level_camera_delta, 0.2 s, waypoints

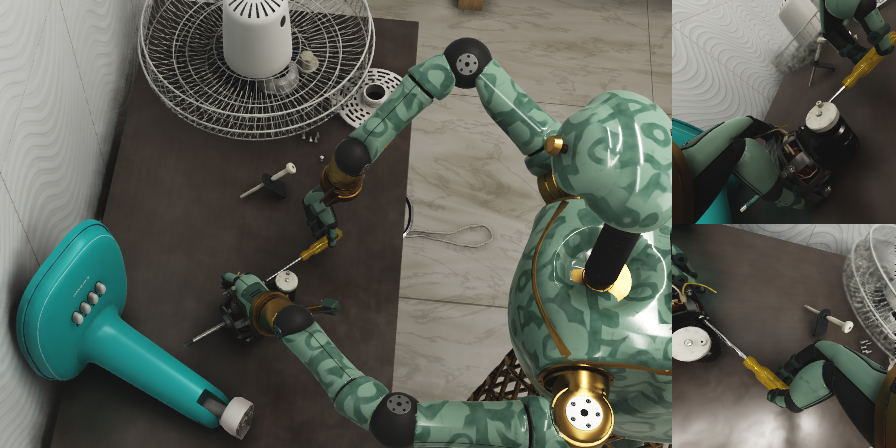R 30 1567 885, 18 86 -48, -59 48 65, 10, tips 12 26 104, 17 49 106, 3 49 105. L -88 1567 762, -12 99 12, 61 17 -78, 71, tips 3 1 103, 19 -84 106, 3 -81 105. Camera 1615, 3 86 50, 100 -3 0

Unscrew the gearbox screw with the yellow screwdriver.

R500497498534500527490t503517494i500487495m500494497 L501504501501501500485t511452490i498531502m500517499
